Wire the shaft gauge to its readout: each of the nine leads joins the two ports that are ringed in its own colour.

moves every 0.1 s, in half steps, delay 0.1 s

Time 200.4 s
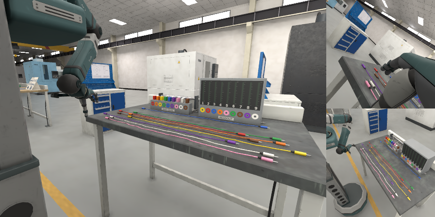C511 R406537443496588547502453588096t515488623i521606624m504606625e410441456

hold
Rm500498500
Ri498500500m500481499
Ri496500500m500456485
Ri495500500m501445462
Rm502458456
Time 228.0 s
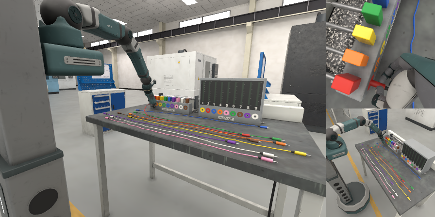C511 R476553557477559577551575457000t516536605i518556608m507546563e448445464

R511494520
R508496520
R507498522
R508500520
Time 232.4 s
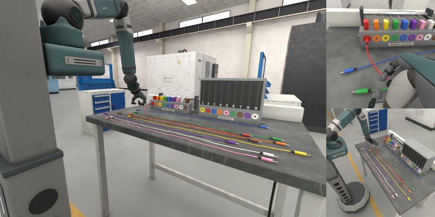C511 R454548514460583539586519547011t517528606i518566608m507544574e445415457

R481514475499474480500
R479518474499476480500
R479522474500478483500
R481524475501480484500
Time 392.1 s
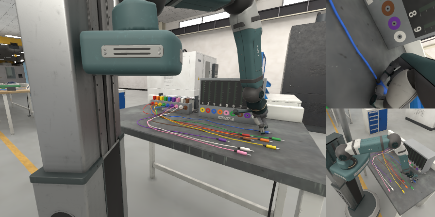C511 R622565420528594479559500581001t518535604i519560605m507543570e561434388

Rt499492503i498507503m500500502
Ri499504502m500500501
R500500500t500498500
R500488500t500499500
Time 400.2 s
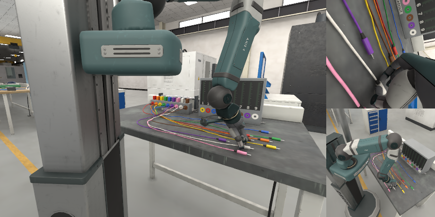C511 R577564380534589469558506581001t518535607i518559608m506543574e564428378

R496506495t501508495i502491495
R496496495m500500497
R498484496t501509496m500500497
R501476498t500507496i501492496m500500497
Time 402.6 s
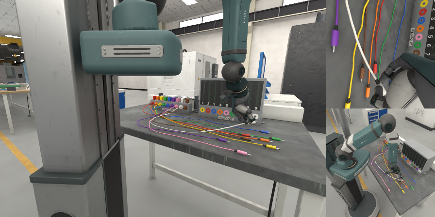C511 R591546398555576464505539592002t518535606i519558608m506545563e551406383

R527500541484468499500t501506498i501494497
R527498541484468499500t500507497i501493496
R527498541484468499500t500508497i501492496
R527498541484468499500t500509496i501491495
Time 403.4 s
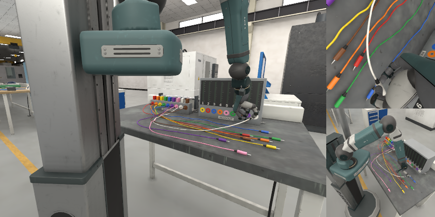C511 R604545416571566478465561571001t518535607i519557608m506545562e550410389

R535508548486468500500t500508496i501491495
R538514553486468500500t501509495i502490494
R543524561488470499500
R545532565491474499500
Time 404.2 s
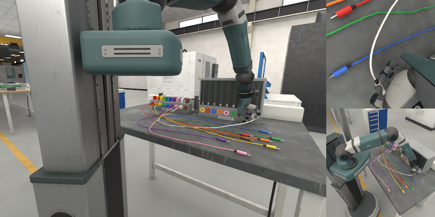C511 R621553440577564496443571541001t519535606i521557608m506545562e553430398

R509500516501498498500t500508497i499492495
Rt500504498i499495496
R500500500t500503499i500496497
Rt500504498i501496497
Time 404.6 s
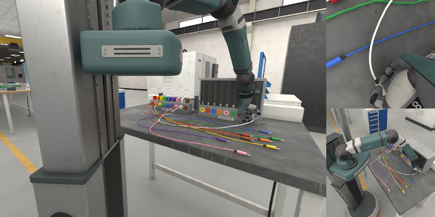C511 R624553444577563497443572540001t519535607i518557608m506545562e554434399

hold
R500498500499500502500
R500498503497498505500
R502500504495498507500
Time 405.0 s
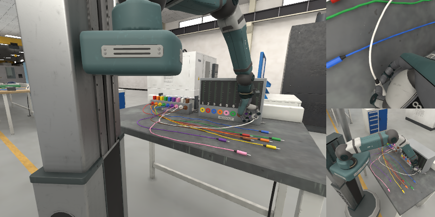C511 R624553444577563497443572540002t519535607i519557607m506545562e554434399

R504500505
R502500504
R502500504
R505500503
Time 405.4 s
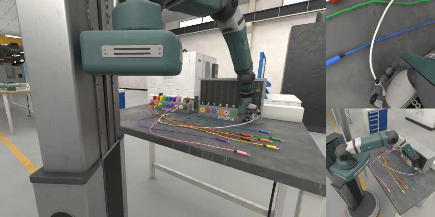C511 R624553445576565496440571537002t519535607i519557607m506545562e554436400

R505500503
R502498504
R500498503
hold
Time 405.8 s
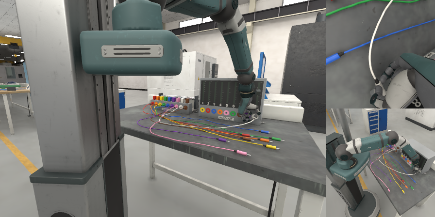C511 R625553446575565496440571537002t519535607i519557607m506545562e554437400

hold
hold
hold
hold
R502500501t499505498i501495497m500500501
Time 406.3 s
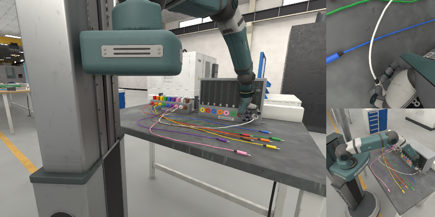C511 R625553446576565496440571538002t519535607i519557607m506545562e554437400

Rt500509495i502491495
Rt500513493i502488493
Rt501516491i503486491
Rt500512494i500489494m500500499
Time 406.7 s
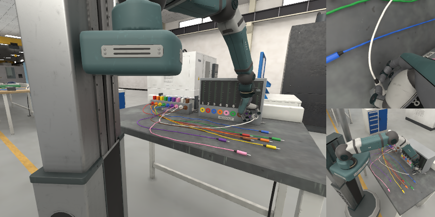C511 R625553446576565497440571538001t519535607i522556607m506545563e554437400

R500500500t500515492i499488492
R503498502t501513493i502488493
R505498503t501516491i503486491
R505498506t502518489i504484488
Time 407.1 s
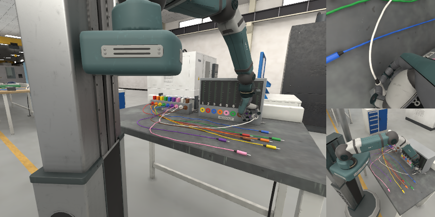C511 R625553446575565496440571537001t519535607i518557608m506545562e554437400

R507498507t501520487i504482486
R509496508t502523485i505480484
R509496508500500500500t502525483i506478482
Ri505478482
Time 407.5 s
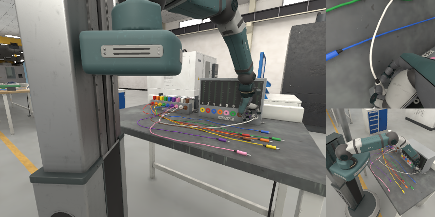C511 R626553447575566496440571537001t519535606i519557607m506545562e554438400

hold
hold
R507496507
R510496510
R512496514
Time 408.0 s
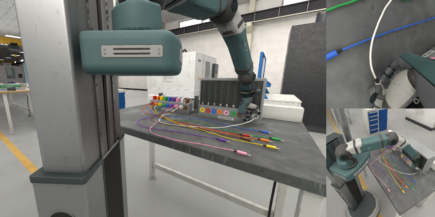C511 R626553447575566496440571537000t520536607i519557607m506545562e554439400

R514494515
R514494515
R516492516t499522485
R514490515
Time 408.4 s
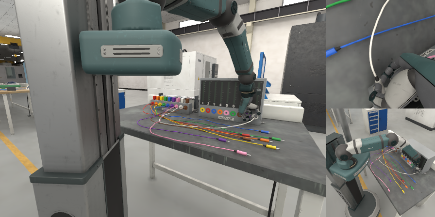C511 R627553449575566496440571537000t522537606i519558608m506545562e554441401

R514488512t499523484i505477483
R515492510
R516494509
R514496512
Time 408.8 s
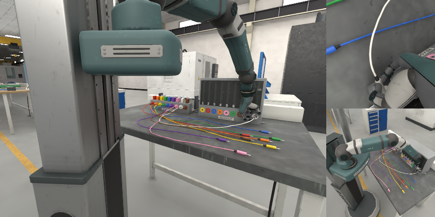C511 R628553449575566496439571536000t522538606i519558608m506545562e554442401

R510498514
R509496516
R507494515t499518488i503482487
R504496508t499506497i501493497
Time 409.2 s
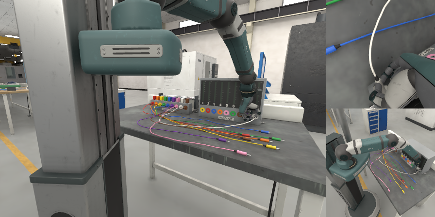C511 R628553449575566496439571537000t522538606i519558608m506545562e554442401

R500498503t500499500i500501500
R498500499t500497501i499503500
R500500497t500495501i499505500
Rt497491501i499508499m500499505
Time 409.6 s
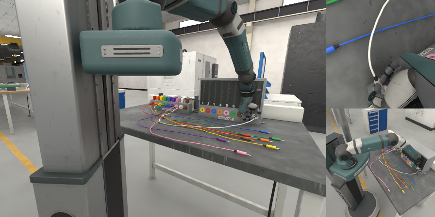C511 R627553450575566497440571537002t523535606i519559608m506545562e554440401

R498500496t495491501i499506499m500498507
R498500496t496496500i499503500m500499508
R501500498m500500506
Rm500500505
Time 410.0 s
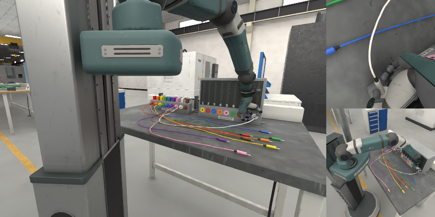C511 R627553449575566497440571537013t519527607i518566608m506543569e554440401

hold
R496498499t499501500
R482488497500498500500
R469476493
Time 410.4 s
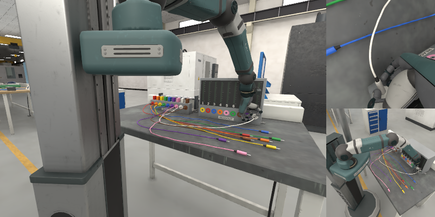C511 R627553449575566496440571537012t518528607i517566608m506543574e554440401

R459466481500498500500
R456464469500500500500
R449466455503508500500
R444472447507516500500
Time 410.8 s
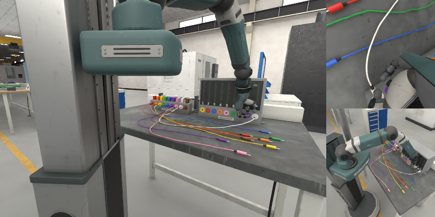C511 R619547445576565498440571537011t517528607i517566608m506543574e551427400

R448484452510524500500
R456496462514530500500
R460502467516532501500
R461504468516532501500
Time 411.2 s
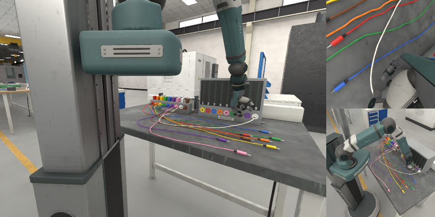C511 R607543434575566490448567552011t517528607i517566608m506543574e547414396

R463504469516532501500
R463504469518532503500
R463504469519532501500
R463506469519530501500
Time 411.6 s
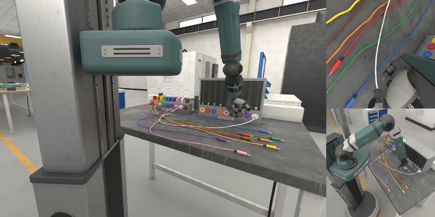C511 R599544427570568481463559572011t517528607i517566608m506543574e546410394

R463504469518530503500
R463504469519530504500
R463506469519530504500
R463506469519530504500
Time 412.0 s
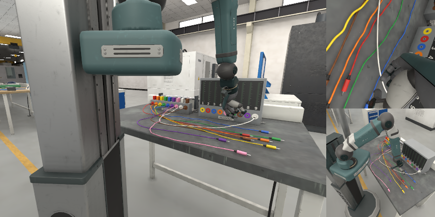C511 R590545420564573475481547586011t517528607i517566608m506543574e545407393

R465504470520530502500
R465504470520528502500
R463504469519528504500
R463506469521528505500
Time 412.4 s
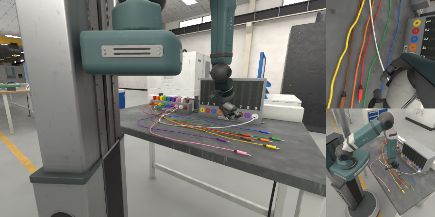C511 R582546413556578473500532595011t517528607i517566608m506543574e545406392

R463508469522528503500
R462508467522528503500
R459514464521528505500
R456520462521526505500
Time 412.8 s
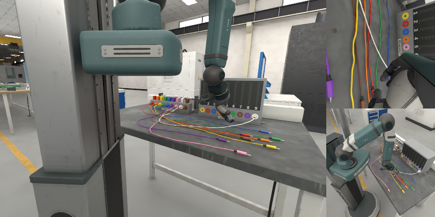C511 R573548406548584475521516596011t517528607i517566608m506543574e547408392

R455524464519522504500
R458524466516518501500
R466522472512514501500
R476516478508510503500
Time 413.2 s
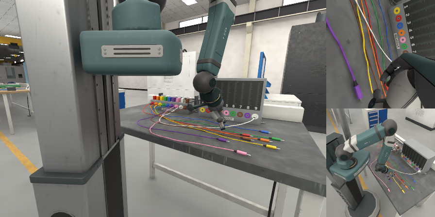C511 R563553399541589480537503593011t517528607i517566608m506543574e552417393

R490508490504506501500
hold
R500500500500500500500
hold
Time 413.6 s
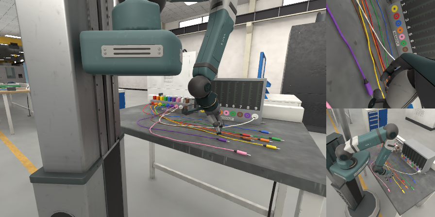C511 R560555396540590482542500591011t517528607i517566608m506543574e553422394

R500502500
R504516501
R510532502
R510538502
R506536502500500500500
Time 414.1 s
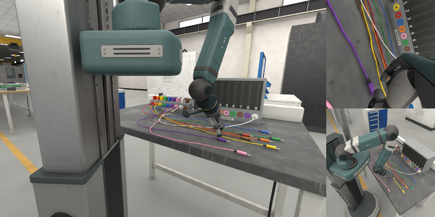C511 R561559396540590482542500591011t517528607i517566608m506543574e555426394

R502528501
R500520500t501504500i501494500
R500510500
R498508499
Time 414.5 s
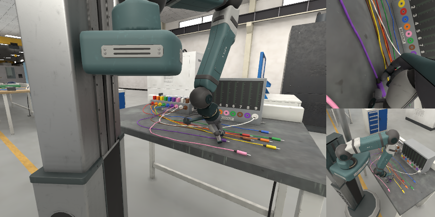C511 R562565397540590482542500591010t517529607i517565608m506543574e556432395

Rt500502500i500495501
Rt500502500
Rt500502500i500496501
Rt500503500i500496501
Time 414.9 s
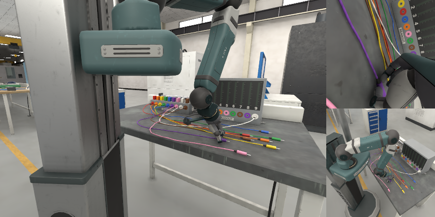C511 R562565397540590482542499591004t517533606i518559607m506543574e556432395

Rt501499500i500500501
Rt501502499i501497499m500500499
Rt501506497i501494497m500500497
Rt501509496i501492496
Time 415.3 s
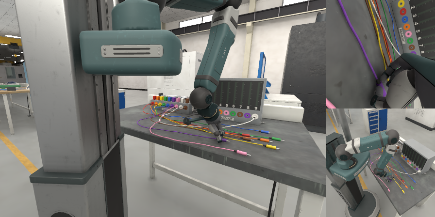C511 R562565397540590482542499591002t517534606i519558607m506543574e556432395

Rm500500497
R500504497i502491497m500500497
R500494497m500500497
R500482497t502509496m500500497
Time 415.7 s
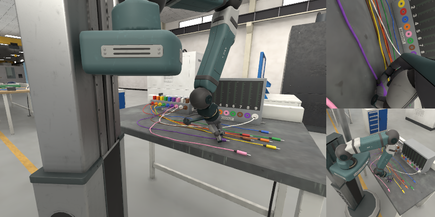C511 R562565397540590482542499591001t517535606i519558606m506543570e556432395

R500476497t502508496m500500497
R500478497t501505498i499496498m500500497
R501486498t501504498i499497498m500500497
hold
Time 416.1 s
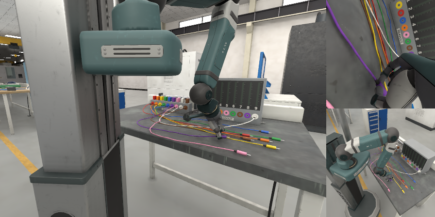C511 R562561397540590482542500591000t517535606i520556607m506544566e555428394

Rm500501498
hold
R500496500
R502478501498498499500
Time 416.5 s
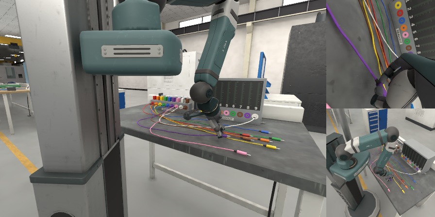C511 R562560397540590482542500591001t517534606i519557607m506544563e555427394

R505458503496496499500
R515454513488488499500
R526460523481478499500
R531468526477474498500
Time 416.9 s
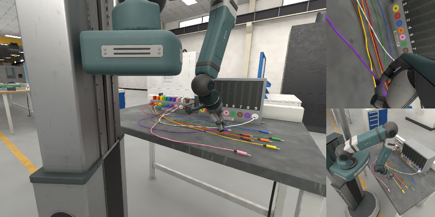C511 R564553398541589480537504593001t517534606i519557607m506545563e552417393

R532476527476472500500
R534484528477472498500
R534488528477472498500
R534492531477472498500i501496498
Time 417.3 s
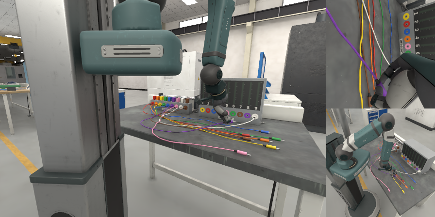C511 R571547404548584473518521596001t517535606i519557607m506545563e546407391

R536494532478470500500
R537498531478470500500t501506498i501495498
R537498531478470500500t501507497i501494497
R536498532480470501500t501508496i501493496
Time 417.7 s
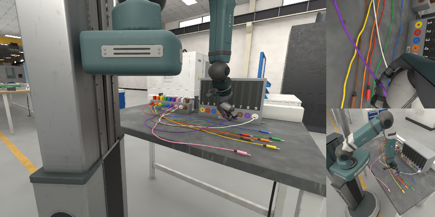C511 R579546410555578471496537593001t518535606i519557607m506545563e544405391

R536498532480470501500t501509496i501492496
R537500531480470501500t502510495i502491495
R537500531480468501500
R536498532482468502500t501510495
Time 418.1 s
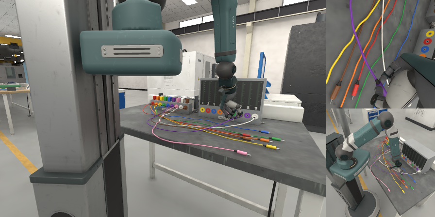C511 R588545418561574472475551582001t518535606i519557607m506545563e545406393

R536498532482468502500
R537500531483468503500
R539502532483468503500
R541508539485468504500
